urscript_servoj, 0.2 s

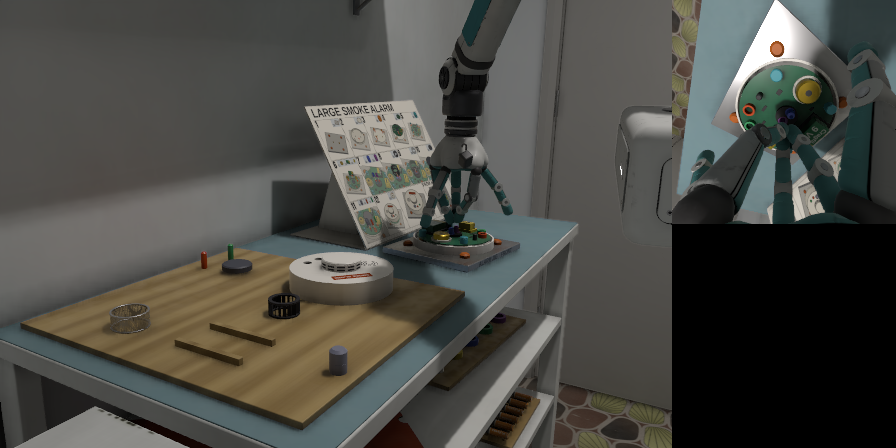R joints 53 50 87 0 42 -17, 418 -481 70, 0 0 -100, 81 -59 0, 0, tips 0 -4 147, 100 -32 139, 6 6 150, -6 6 149, -100 -32 139. Torso joints 753. Base. Camera 187 655 326, 38 -90 -23, -92 -39 0
servoj([0.9316, 0.8783, 1.5244, 0.0030, 0.7368, -0.3007])
rq_move(255)
set_thumb([0.000, -0.004, 0.147])
set_index([0.100, -0.032, 0.139])
set_middle([0.006, 0.006, 0.150])
set_ring([-0.006, 0.006, 0.149])
set_little([-0.100, -0.032, 0.139])
set_torso([0.753])
set_base([0.000, 0.000, 0.0000])

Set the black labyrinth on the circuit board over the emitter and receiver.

servoj([0.8956, 0.8138, 1.5934, 0.0024, 0.7339, -0.2120])
rq_move(230)
set_thumb([0.000, -0.021, 0.148])
set_index([0.109, -0.035, 0.133])
set_middle([0.014, 0.021, 0.151])
set_ring([-0.013, 0.019, 0.148])
set_little([-0.108, -0.035, 0.133])
set_base([0.000, 0.000, 0.0001])
